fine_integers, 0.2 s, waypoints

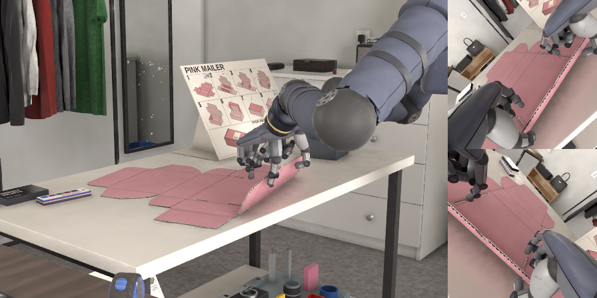R 447 -26 46, 6 1 -100, 98 17 7, 29, tips 16 17 107, 16 77 108, 7 43 74, -10 40 66, -22 39 59. L 444 146 65, 6 -3 -100, -90 42 -7, 29, tips 15 -16 124, 15 -77 125, 6 -44 74, -10 -40 66, -22 -40 59. Base. Camera -44 1423 413, 40 -89 -21, -91 -41 0
44747,-2633,4574,19988,23674,783,2863,1575,1653,10669,1620,7705,10750,655,4326,7384,-980,4039,6560,-2154,3947,5932,44432,14619,6491,-16624,26204,-953,2900,1516,-1610,12416,1523,-7666,12515,631,-4355,7406,-987,-4022,6582,-2170,-3950,5932,0,0,0

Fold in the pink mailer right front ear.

44764,-2606,9065,20142,23502,769,2844,1557,1693,10736,1567,7674,10734,656,4327,7395,-984,4051,6527,-2158,3934,5769,44448,14599,10991,-16473,26320,-838,3007,1509,-1623,12417,1537,-7691,12494,632,-4354,7415,-992,-4021,6588,-2124,-3947,5874,2,0,-3
